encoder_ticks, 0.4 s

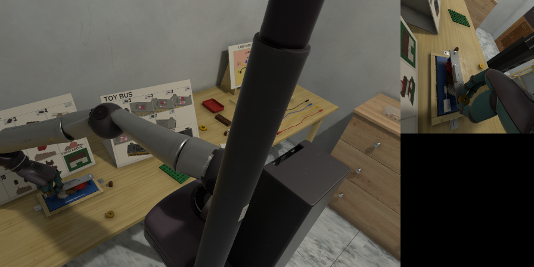R joints -20 92 58 35 115 -107 -2, 542 284 832, 0 1 -100, -60 -80 -1, 17, tips 17 30 124, 24 62 124, 6 63 125, -10 41 57, -22 42 51. Torso joints 756. Base. Camera -186 386 1621, 53 -59 -61, -65 -74 14
1817,3096,2713,2444,3352,831,2023,17,17,30,124,24,62,124,6,63,125,-10,41,57,-22,42,51,756,0,0,2048

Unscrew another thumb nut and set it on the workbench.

1878,2968,2629,2848,3081,1058,1649,2,17,48,118,23,54,122,6,55,122,-10,42,56,-22,42,51,756,0,0,2048
